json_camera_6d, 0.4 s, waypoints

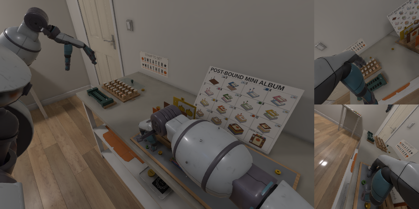R -38 180 701, 2 82 58, -47 -50 73, 14, tips 24 34 133, 26 82 135, 9 55 93. L -415 -220 842, 3 83 55, -76 38 -53, 119, tips 21 14 152, 30 -130 154, 6 -130 154. Base. Camera 1353, -3 -83 -55
{"right": {"position": [-0.038, 0.180, 0.701], "rotation": [-0.882, 0.283, -0.376, -0.471, -0.502, 0.725], "gripper": 0.014, "thumb": [0.024, 0.034, 0.133], "index": [0.026, 0.082, 0.135], "middle": [0.009, 0.055, 0.093]}, "left": {"position": [-0.415, -0.220, 0.842], "rotation": [0.647, 0.406, -0.645, -0.762, 0.376, -0.527], "gripper": 0.119, "thumb": [0.021, 0.014, 0.152], "index": [0.030, -0.130, 0.154], "middle": [0.006, -0.130, 0.154]}, "base": [0.000, 0.000, 0.000]}

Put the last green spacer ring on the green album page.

{"right": {"position": [-0.044, 0.193, 0.714], "rotation": [-0.882, 0.284, -0.376, -0.471, -0.504, 0.724], "gripper": 0.014, "thumb": [0.024, 0.034, 0.133], "index": [0.025, 0.082, 0.135], "middle": [0.009, 0.055, 0.092]}, "left": {"position": [-0.415, -0.220, 0.842], "rotation": [0.647, 0.406, -0.645, -0.762, 0.377, -0.527], "gripper": 0.119, "thumb": [0.021, 0.014, 0.152], "index": [0.030, -0.130, 0.154], "middle": [0.006, -0.130, 0.154]}, "base": [0.000, 0.000, 0.000]}
